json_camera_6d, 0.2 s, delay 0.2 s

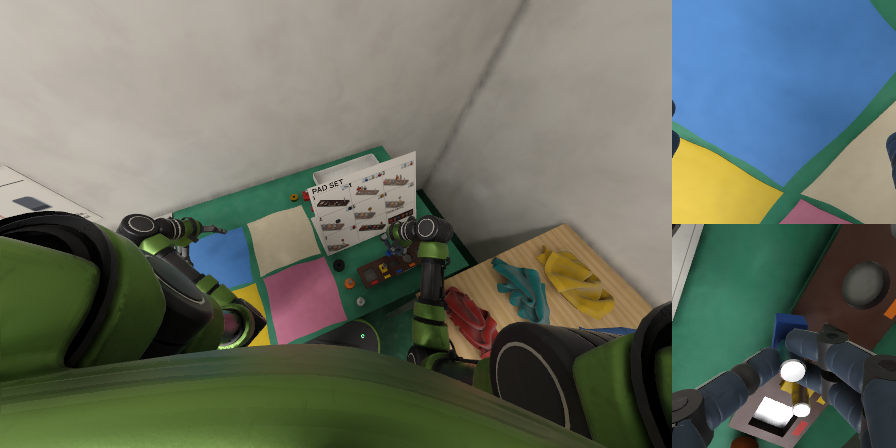R 207 88 828, -1 47 88, 85 47 -25, 3, tips 0 -10 145, 12 10 146, -12 12 147. L -453 78 781, 0 47 88, 62 -70 37, 126, tips 0 75 145, 12 -74 147, -12 -74 147. Base. Head 8 62. Camera 1660, 0 -47 -88
{"right": {"position": [0.207, 0.088, 0.828], "rotation": [0.534, -0.744, 0.402, 0.845, 0.474, -0.245], "gripper": 0.003, "thumb": [0.000, -0.010, 0.145], "index": [0.012, 0.010, 0.146], "middle": [-0.012, 0.012, 0.147]}, "left": {"position": [-0.453, 0.078, 0.781], "rotation": [-0.786, -0.546, 0.289, 0.618, -0.695, 0.367], "gripper": 0.126, "thumb": [0.000, 0.075, 0.145], "index": [0.012, -0.074, 0.147], "middle": [-0.012, -0.074, 0.147]}, "base": [0.000, 0.000, 0.000], "head": [0.139, 1.081]}

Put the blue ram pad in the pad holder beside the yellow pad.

{"right": {"position": [0.217, 0.107, 0.819], "rotation": [0.742, -0.591, 0.317, 0.671, 0.659, -0.341], "gripper": 0.000, "thumb": [0.000, 0.005, 0.138], "index": [0.012, -0.001, 0.141], "middle": [-0.012, -0.003, 0.141]}, "left": {"position": [-0.453, 0.078, 0.781], "rotation": [-0.786, -0.546, 0.289, 0.618, -0.695, 0.367], "gripper": 0.126, "thumb": [0.000, 0.075, 0.145], "index": [0.012, -0.074, 0.147], "middle": [-0.012, -0.074, 0.147]}, "base": [0.000, 0.000, 0.000], "head": [0.139, 1.080]}
